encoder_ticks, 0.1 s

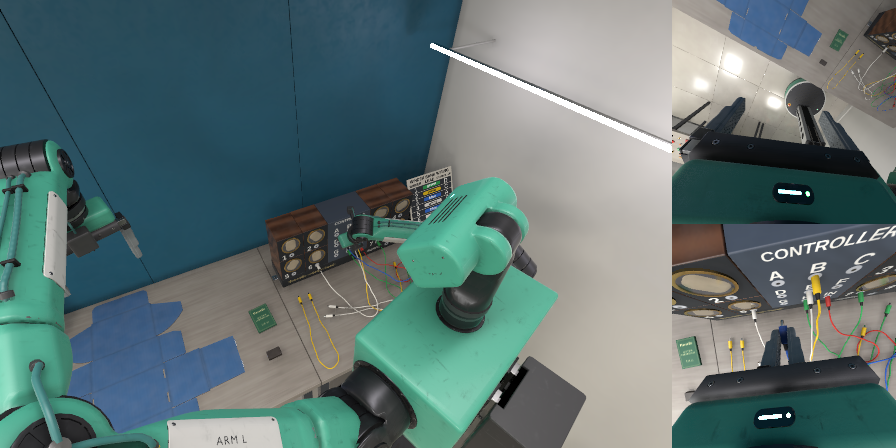R joints 30 45 -46 106 27 -80 61, 607 -313 234, 46 -14 -88, -28 -96 1, 11. L joints -18 137 33 87 134 -98 21, 529 399 779, 0 0 -100, 0 -100 0, 110. Torso joints 867. Base. Camera -34 391 1283, 50 -50 -70, -70 -71 1
2386,2565,1529,3256,2355,1135,2737,11,1844,3604,2424,3037,3571,936,2290,110,867,0,0,2048

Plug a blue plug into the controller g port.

2356,2539,1510,3181,2316,1217,2737,0,1844,3603,2424,3038,3571,937,2290,110,868,0,0,2048
